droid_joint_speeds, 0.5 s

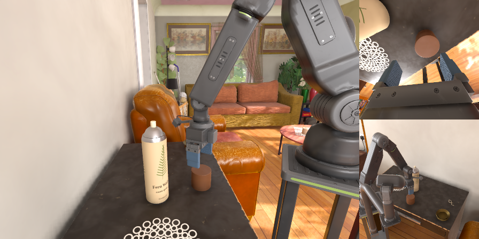R joints -19 23 131 1 26 19, 315 60 126, 0 0 -100, 0 -100 0, 88. Camera 119 504 385, 50 -82 -27, -85 -52 -1

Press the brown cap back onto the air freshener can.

[0.11, 0.16, -0.02, 0.00, -0.15, -0.11, 0.06]
